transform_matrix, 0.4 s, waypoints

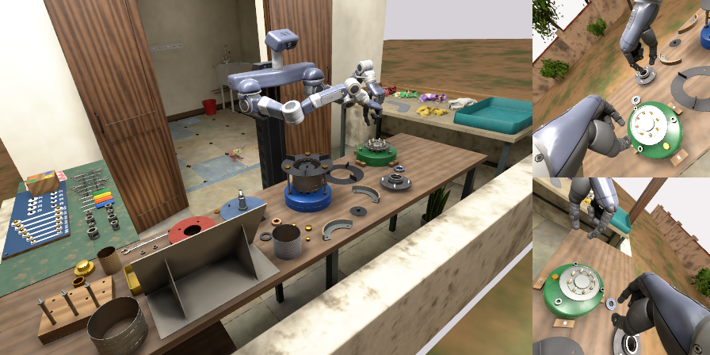R 499 268 265, 2 6 -100, 25 97 6, 10, tips 15 29 124, 15 65 126, 7 43 74, -10 40 66, -22 39 59. L 369 410 287, -1 -1 -100, -100 9 1, 10, tips 15 -29 125, 15 -64 125, 7 -43 74, -10 -40 66, -21 -39 60. Base. Camera 1567 -868 782, -80 38 -47, 47 88 -9
right matrix: -0.968 0.251 0.017 0.499 0.252 0.966 0.059 0.268 -0.001 0.062 -0.998 0.265; gripper: 0.010; thumb: 0.015 0.029 0.124; index: 0.015 0.065 0.126; middle: 0.007 0.043 0.074; ring: -0.010 0.040 0.066; little: -0.022 0.039 0.059
left matrix: -0.088 -0.996 -0.007 0.369 -0.996 0.088 -0.009 0.410 0.009 0.006 -1.000 0.287; gripper: 0.010; thumb: 0.015 -0.029 0.125; index: 0.015 -0.064 0.125; middle: 0.007 -0.043 0.074; ring: -0.010 -0.040 0.066; little: -0.021 -0.039 0.060
base: 0.000 0.000 0.000

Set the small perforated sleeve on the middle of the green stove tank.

right matrix: -0.968 0.251 0.016 0.499 0.251 0.966 0.061 0.269 0.000 0.063 -0.998 0.265; index: 0.015 0.065 0.125; middle: 0.006 0.043 0.073; little: -0.021 0.039 0.059
left matrix: -0.088 -0.996 -0.007 0.370 -0.996 0.088 -0.008 0.410 0.008 0.007 -1.000 0.287; thumb: 0.016 -0.028 0.125; index: 0.015 -0.063 0.125; middle: 0.006 -0.043 0.074; little: -0.022 -0.040 0.059
base: 0.035 -0.089 -0.122
